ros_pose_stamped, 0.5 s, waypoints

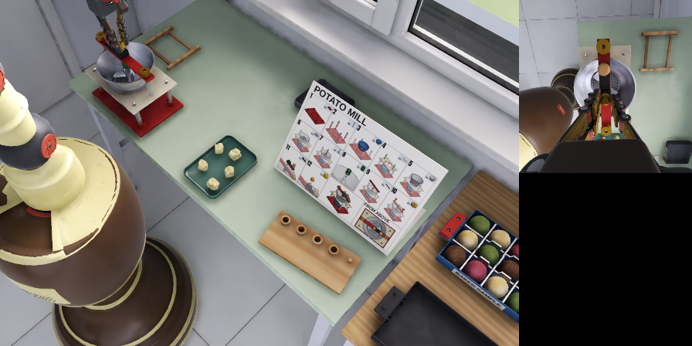R 484 41 263, -1 0 -100, 91 -41 -1, 20. Base. Camera -389 -692 1254, 50 18 -85, 33 -94 0
pose: {position: {x: 0.4845, y: 0.0412, z: 0.2625}, orientation: {x: -0.840, y: -0.543, z: 0.003, w: 0.003}}
gripper: {position: 0.0195}
base: {forward: 0.0000, left: 0.0000, turn_left: 0.000}

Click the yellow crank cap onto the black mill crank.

pose: {position: {x: 0.4834, y: 0.0419, z: 0.2470}, orientation: {x: -0.840, y: -0.543, z: 0.003, w: 0.003}}
gripper: {position: 0.0100}
base: {forward: 0.0001, left: 0.0002, turn_left: 0.000}
